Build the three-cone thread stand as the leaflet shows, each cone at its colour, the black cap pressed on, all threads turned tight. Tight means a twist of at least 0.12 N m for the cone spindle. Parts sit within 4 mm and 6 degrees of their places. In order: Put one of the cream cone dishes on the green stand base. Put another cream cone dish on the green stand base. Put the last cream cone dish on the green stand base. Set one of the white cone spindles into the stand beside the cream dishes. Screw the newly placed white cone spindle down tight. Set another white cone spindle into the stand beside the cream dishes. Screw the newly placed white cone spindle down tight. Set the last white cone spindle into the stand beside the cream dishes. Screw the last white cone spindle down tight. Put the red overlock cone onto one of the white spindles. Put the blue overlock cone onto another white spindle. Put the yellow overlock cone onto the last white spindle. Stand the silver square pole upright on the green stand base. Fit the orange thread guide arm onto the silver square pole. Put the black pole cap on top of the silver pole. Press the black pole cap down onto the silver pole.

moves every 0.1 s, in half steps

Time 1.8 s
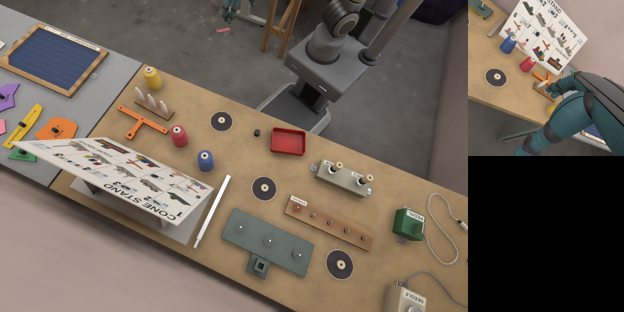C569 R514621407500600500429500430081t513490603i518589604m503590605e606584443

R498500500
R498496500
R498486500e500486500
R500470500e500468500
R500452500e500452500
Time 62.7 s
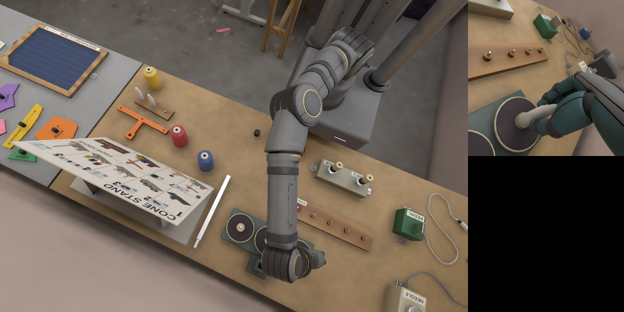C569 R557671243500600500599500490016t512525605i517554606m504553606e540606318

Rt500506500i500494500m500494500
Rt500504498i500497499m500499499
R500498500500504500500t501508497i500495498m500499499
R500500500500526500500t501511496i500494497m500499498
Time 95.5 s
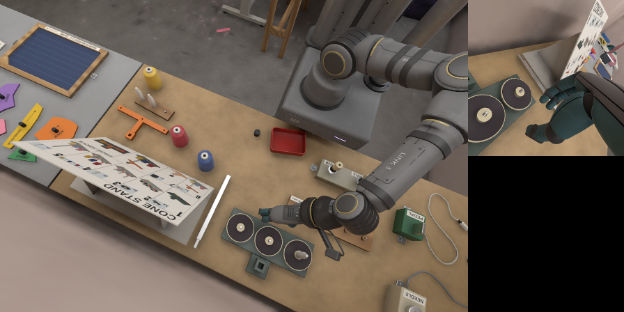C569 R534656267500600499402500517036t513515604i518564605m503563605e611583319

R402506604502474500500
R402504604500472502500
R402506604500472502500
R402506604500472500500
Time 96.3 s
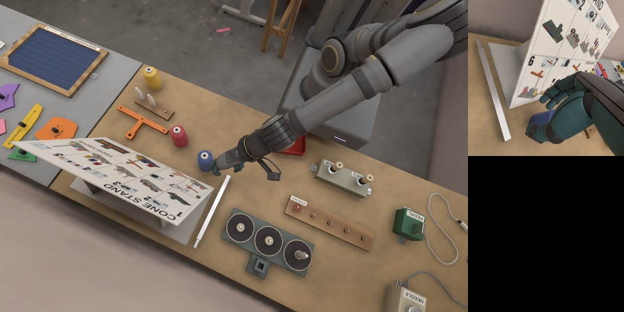C569 R503658301501600500401501487036t513515604i518564605m503563605e585563331

R412504591500476502500
R421500582500478502500
R428500575500480502500
R432498569500482502500
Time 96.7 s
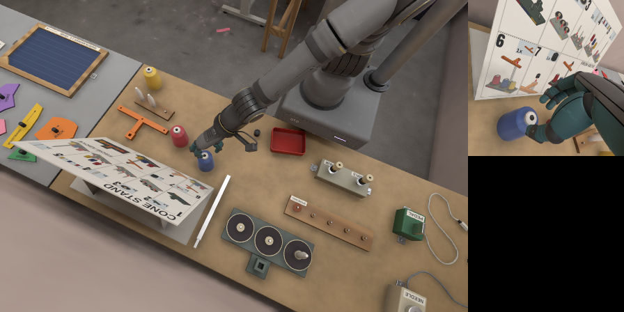C569 R490659315501600501403501474036t513515604i518564605m503563605e567558343

R435498567498484500500
R437498566500484500500
R434500569498484500500e437510584
R430502573498482500500
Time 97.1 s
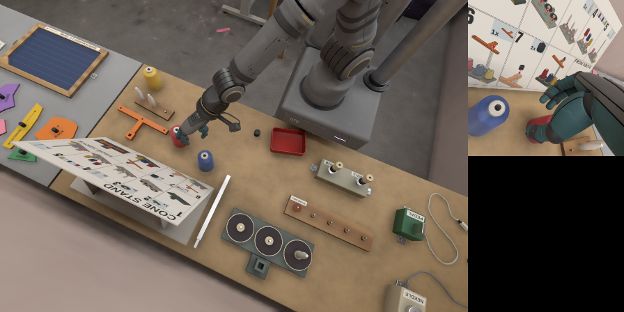C569 R480659326500600501406501465036t513515604i518564605m503563605e556558356

R423502580498478500500
R414502589498476502500
R407502599500474502500
R403502602500474502500
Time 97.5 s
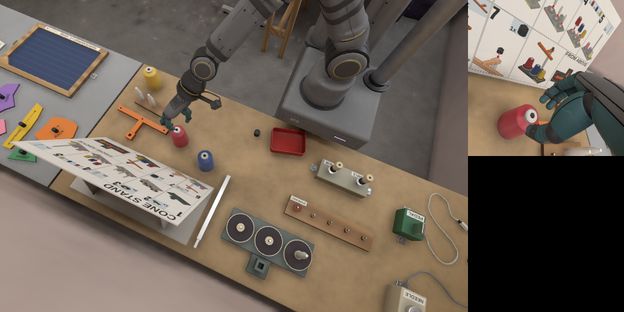C569 R467660339501600500412501453036t513515604i518564605m503563605e546563371

R402502606500474502500
R402504606498474500500
R404504605500472500500
R405506601500474500500
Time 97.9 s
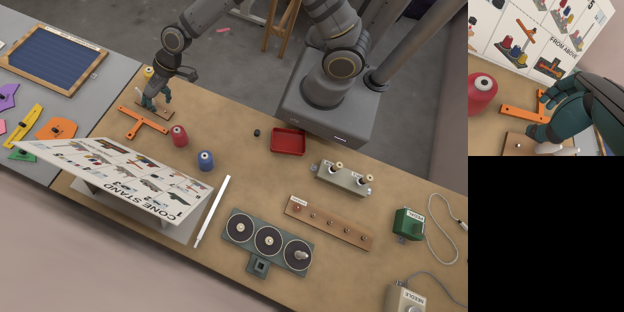C569 R453660354501600500418500442036t513515604i518564605m503563605e536573384

R414510591500476502500
R436522572500482502500
R459530548500488502500
R479524524
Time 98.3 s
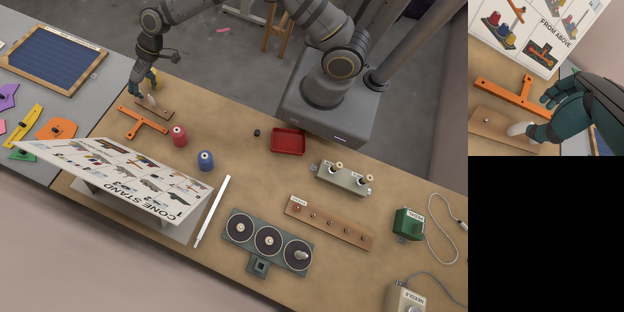C569 R439663369500600499427500431036t513515604i518564605m503563605e529586389

hold
hold
hold
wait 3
R500498496
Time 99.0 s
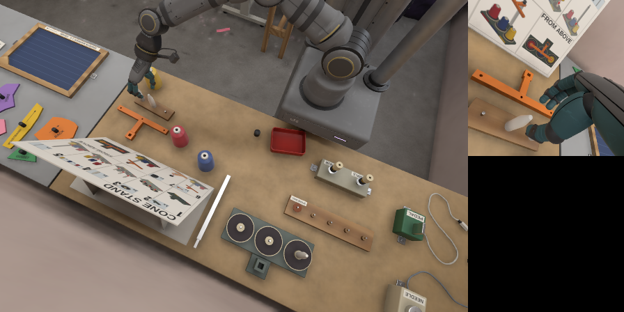C569 R438665370500600500428500431036t513515604i518564605m503563605e527589390

hold
R500498496
hold
hold
R502520496
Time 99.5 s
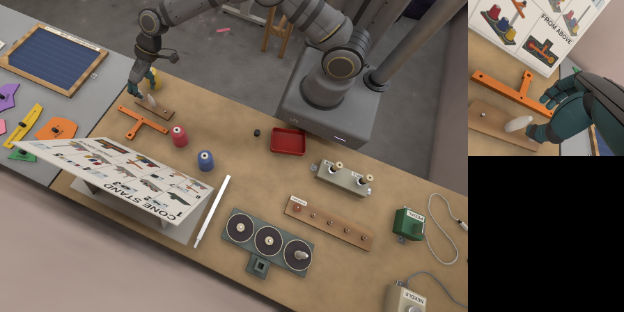C569 R438665370500600500428500431036t513515604i518564605m503563605e528588390

R504540496502500500500
R504558498
R504562498
R502554498
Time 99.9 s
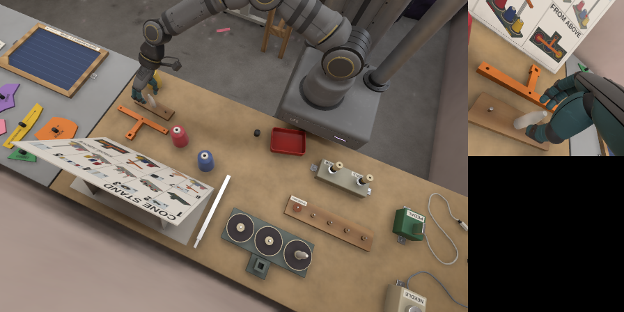C569 R439672370500600500428500431036t513515604i518564605m503563605e526592390

R502542498
R500526498
hold
hold
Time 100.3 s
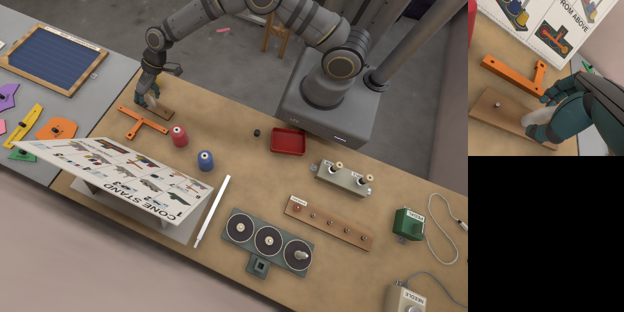C569 R439678369500600500428500431036t513515604i518564605m503563605e525595391

hold
hold
R500498500
R500496502
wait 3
Rt500503500i500497500m500498500
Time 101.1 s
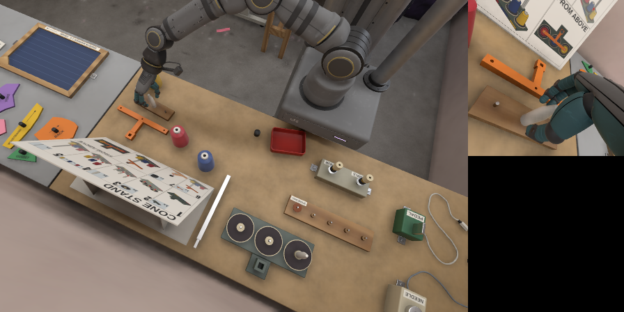C569 R439678370500600500428500431036t513515604i518564605m503563605e525595391

Rt500508500i500492500m500492500
Rt500511500i500488500m500488500
Rt501510498i500494499m500497499
Rt500501500i500499500m500499500
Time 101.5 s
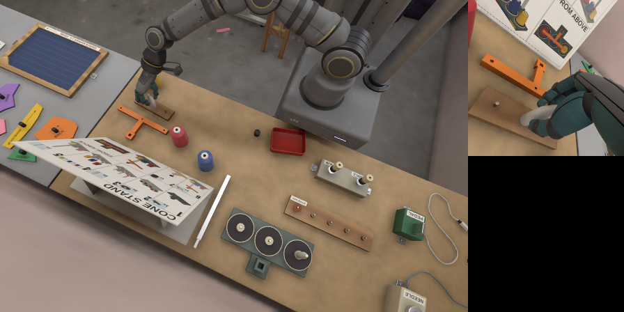C569 R439678370500600500428500431017t513524604i518554605m503555605e525595391

Rt500502500i500498500m500497500
Rt501511497i499490498m500494499
Rt503527488i499480492m501489496
Rt504532484i499478490m501489495
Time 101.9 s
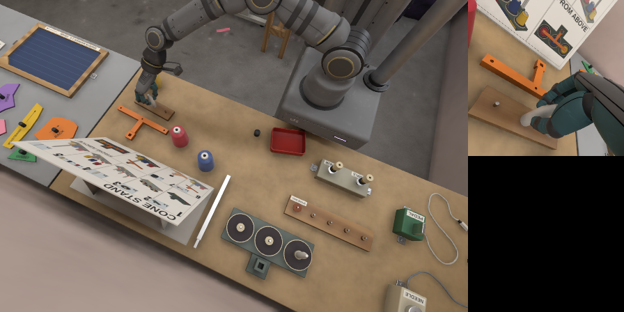C569 R439678370500600500428500431012t513527604i518552605m503552604e525595391

Rt503525488i499481492m501492497
R500498498t503520491i499483493m500493497
R500492498t502515494i499487495m500495498
R500484498t502512496i497490496m500495498
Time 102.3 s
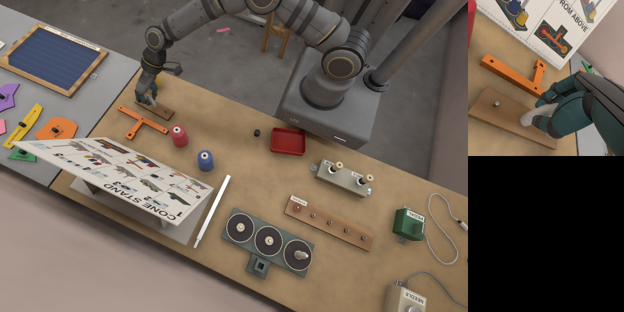C569 R439677370500600500428500431010t512529603i519551605m503552604e525594391

R500478498t502509497i498492497m500496499
R502472498t502508498i499493498m500497499
R509460495500498500500t502508498m500498500
R519448488500494500500t501507498i500494498
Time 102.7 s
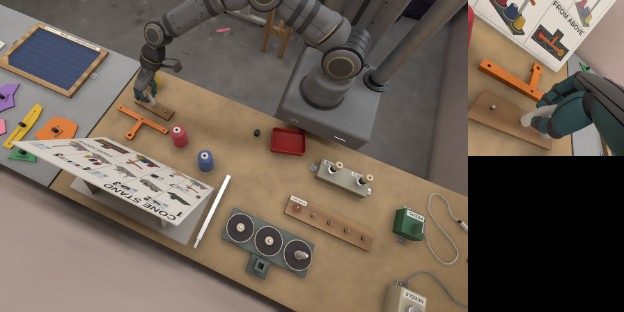C569 R439673370500600500428500431011t513527604i517551605m503551604e526592391

R549450473500484500500i500494498m500499500
R583462457500474498500t501507498
R611476443500466498500t501506498
R626486435500460498500t501508498
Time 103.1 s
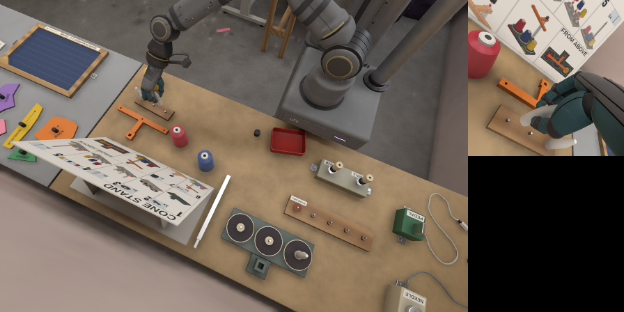C569 R450666364500600500436500423011t513527604i518551605m503551605e532582392

R630494429500458500500t501509497i499493498m500498499
R629496425500456500500t502511496i499492497m501497498
R627496419500456500500
R623496417500454498500t502512497i499490497m501496499
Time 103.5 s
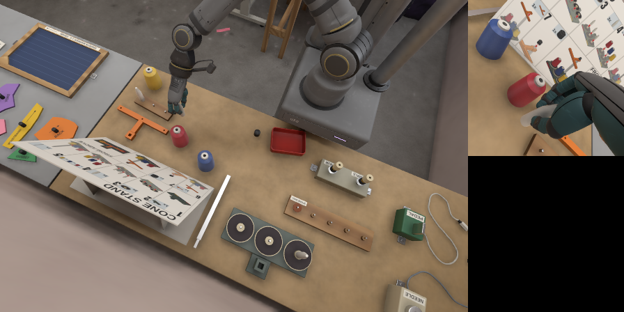C569 R468666354499600501453500412011t513528603i518551605m503551604e541573394

R620498412498454498500t502514496i499489497m500496499
R616498408498452498500t502517494i499487495m500495498
R613496403498452498500t502515495i500488496
R609496399500452498500t501512497i500491497m500497499
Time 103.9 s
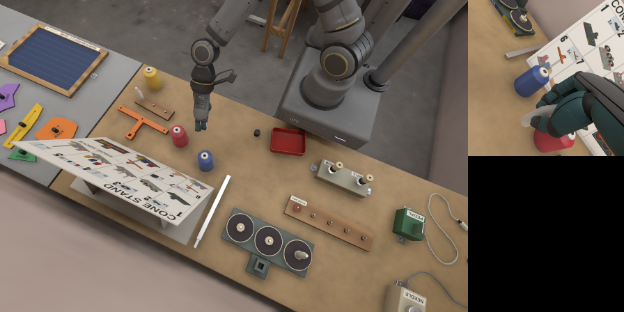C569 R489665338500600500481500402010t513528604i518551605m503551604e545569392

R604496394500452498500t501509497i500493497m500498499
R600496390500452500500t500504499i499496499m500499500
R594496387500452500500t500503499i499497499m501500500
R591496383500452500500t500502499
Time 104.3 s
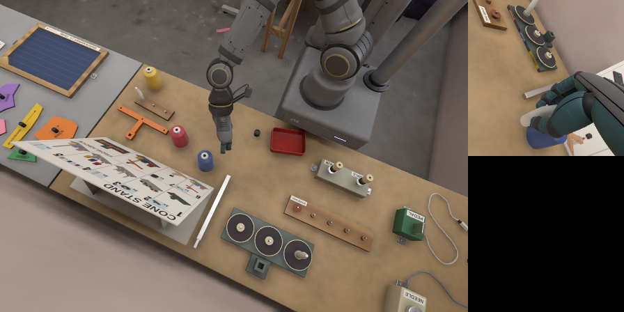C569 R504664323500600500504500400012t513527604i518551605m503551605e545567386

R585496378500452498500i500497499
R582496376498452498500t501504499m500499500
R576496373498450498500t501507499i500496499
R570496371498450500500t501508498i499495498m499498499
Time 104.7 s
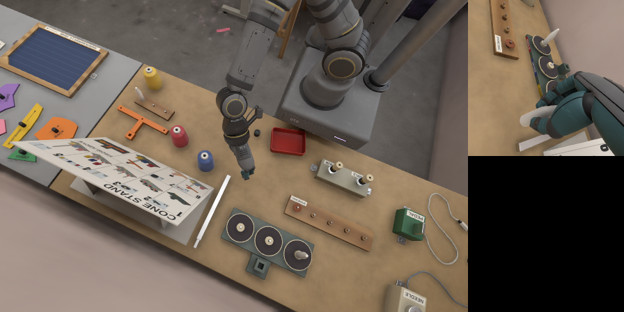C569 R519664301500600500534500406012t513526604i518551605m504551605e539568376

R564496368500450500500t501508498
R559496365500452500500i499494498m500497499
R555496363500452500500
R551496361498452500500t501508497i500493498
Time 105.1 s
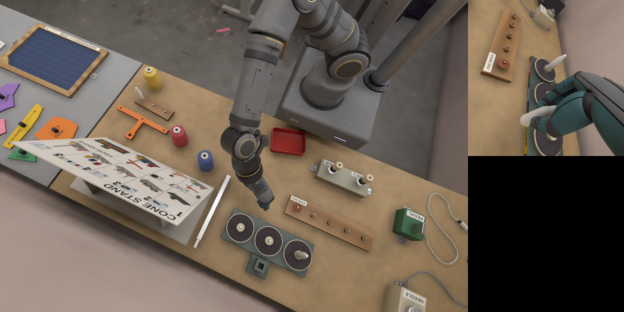C569 R527663282500600500556500417012t513527604i518551605m503551605e533574360

R545498362498454500500
R540500369500458500500t501508498
R529514396500466500500t501509498
R520524428500476502500t501510498m500497499
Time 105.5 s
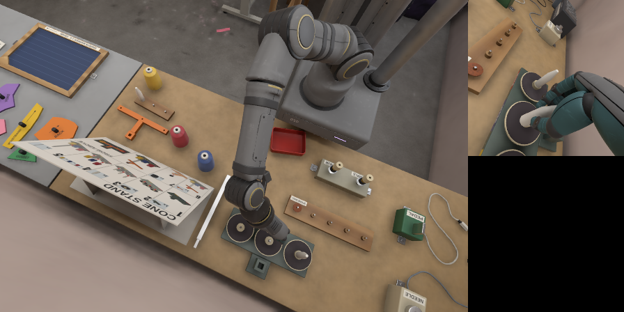C569 R535663258501600501577500436011t513527604i518551605m503551605e531584341

R510524461
Rt501508498
Rt500504499i499496499m500499499
Rt500502499i499497499
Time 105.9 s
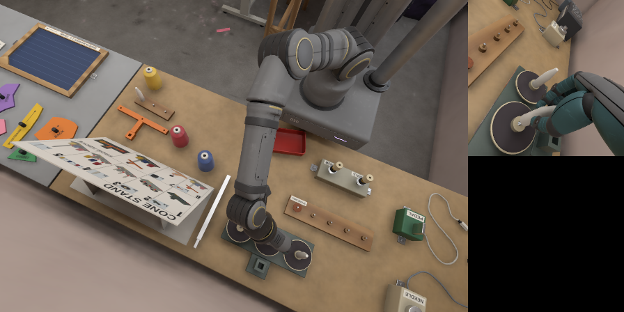C569 R536667253500600500580500440011t513527604i518551605m503551605e532589336

hold
Ri500498499
Rt501504499
Rt501507498i500496499m500499500
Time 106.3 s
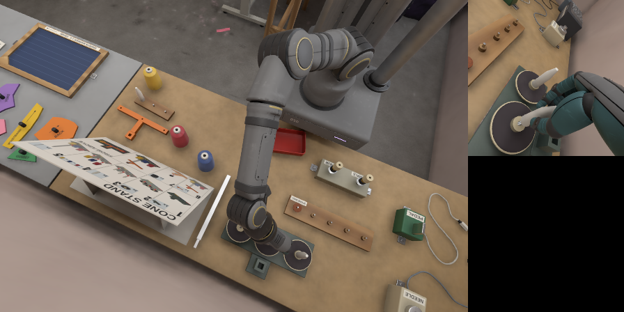C569 R536667253500600500580500440013t513526604i518551605m503551604e532589336

R500498502t501509498i500494499m500498500
Rt501510498
Rt501509498
Rt500506498
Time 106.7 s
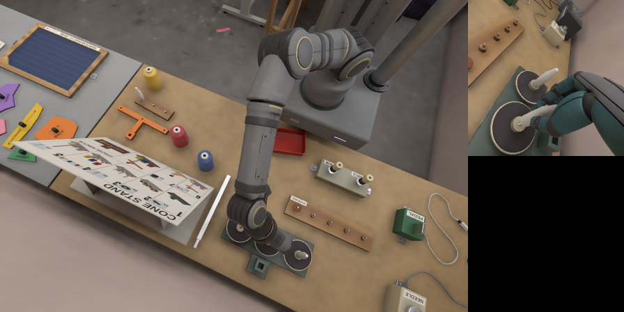C569 R536666253500600500580500440011t513527604i518551606m503551605e531589336

Rt500504499i499496499
Rt500502499m500499499
Ri499497499
R498502500498500498500t500502499i500498499
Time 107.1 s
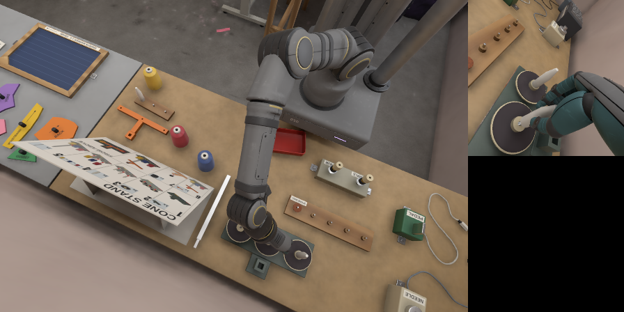C569 R536666253500600500580500440012t513526604i518551606m503551605e531589336

R498504500496500496500t500502500
R496508498495500493500t500504499i500498499
R498510498t501506499i500497499
R498514500
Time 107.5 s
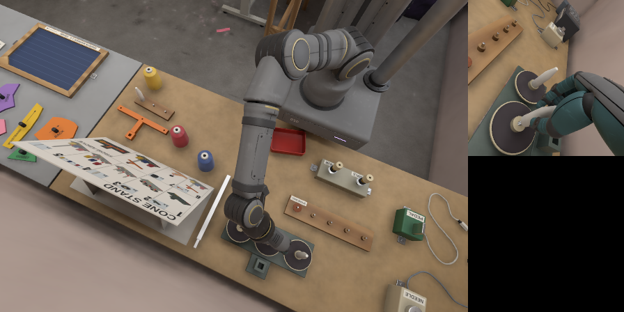C569 R536668253502600498580497440012t513526604i518551605m503551605e530591337

R500514500
R500514500t500505499
R500518500i499496499
R500518502m501498500
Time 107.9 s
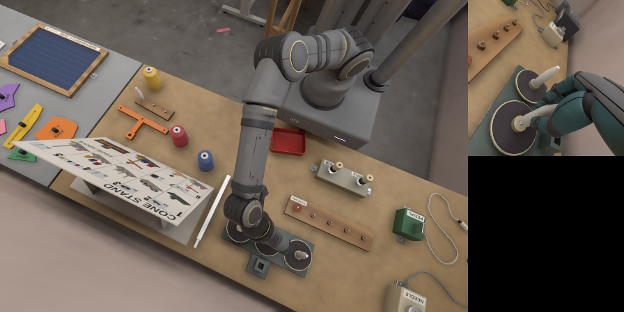C569 R536669253503600497580496440012t513527604i518551605m503551604e530592337

Rt500505499i499495499
R498510502
Ri500496499
Rt501504499i500497499
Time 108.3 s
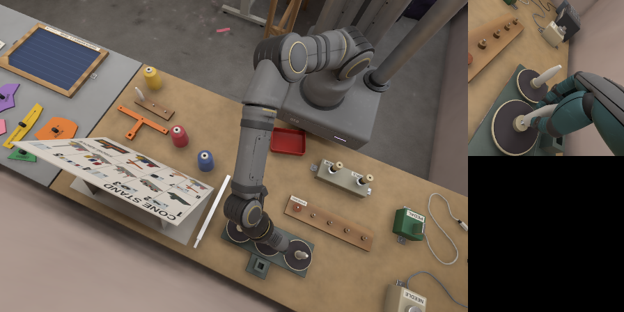C569 R536670253503600497580496440012t513527604i518551605m504552605e530592336

Rt500502499i500498499m500499499
Rt500501500i500499500m500499500
R500500502
R500492500t501506499i500496499m500498500
